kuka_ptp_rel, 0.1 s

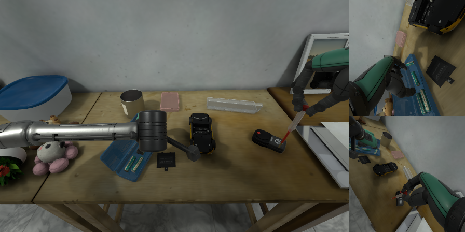R joints 89 77 -45 126 92 -79 16, 479 -230 225, 2 -1 -100, 85 52 1, 3, tips 15 38 124, 24 55 125, 7 57 125, -10 43 56, -22 42 51. L joints 97 40 -92 122 35 -101 60, 521 133 41, 7 50 -86, -99 15 0, 39, tips 15 -10 125, 15 -84 125, 6 -43 74, -10 -40 66, -22 -39 60. Torso joints 122. Base. Head 5 25. Camera 222 7 418, 74 7 -67, 8 -100 -2

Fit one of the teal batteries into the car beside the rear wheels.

R: GRIP(0.0)
L: PTP_REL {A1 -0.43, A2 -0.08, A3 -0.35, A4 -0.34, A5 -0.58, A6 0.40, A7 0.17}
L: GRIP(33.0)
L: SET_thumb({thumb_x -1.0, thumb_y 4.4, thumb_z 1.0})
L: SET_index({index_x -1.0, index_y -4.4, index_z 0.0})
L: SET_middle({middle_x 0.0, middle_y -1.0, middle_z 2.0})
L: SET_ring({ring_x 0.0, ring_y 0.0, ring_z 1.0})
L: SET_little({little_x 0.0, little_y 1.0, little_z 2.0})
